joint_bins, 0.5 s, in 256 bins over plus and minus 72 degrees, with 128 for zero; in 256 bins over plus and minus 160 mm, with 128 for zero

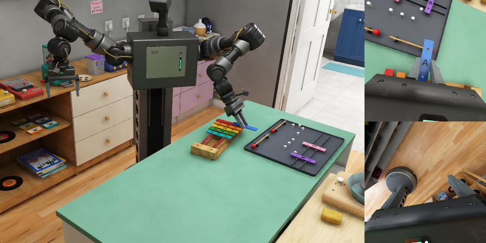R joints -1 128 1 117 -70 33 124, 350 -528 1027, 0 0 -100, 0 -100 0, 110. L joints 118 14 -135 122 -76 -18 55, 537 280 884, 46 41 -79, 66 -75 0, 24. Torso joints 631. Base. Camera 1994 -529 1688, -85 29 -44, 30 95 5

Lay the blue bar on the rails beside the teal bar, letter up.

128 128 128 128 128 128 128 255 128 97 134 118 129 146 148 0 128 128 128 128
